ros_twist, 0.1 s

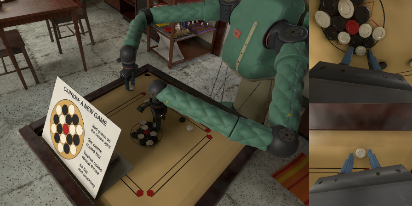R 795 -96 27, 0 0 -100, -81 -59 0, 42. L 767 226 16, 0 0 -100, -12 -99 0, 42. Base. Camera 1083 918 819, -30 -69 -66, -92 38 2

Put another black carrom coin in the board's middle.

right_twist: {linear: {x: 0.000, y: 0.000, z: 0.000}, angular: {x: 0.00, y: 0.00, z: 0.00}}
right_gripper: {position: 0.041}
left_twist: {linear: {x: -0.041, y: -0.083, z: 0.053}, angular: {x: -0.01, y: 0.01, z: -0.26}}
left_gripper: {position: 0.042}
cmd_vel: {linear: {x: 0.000, y: 0.000}, angular: {z: 0.00}}
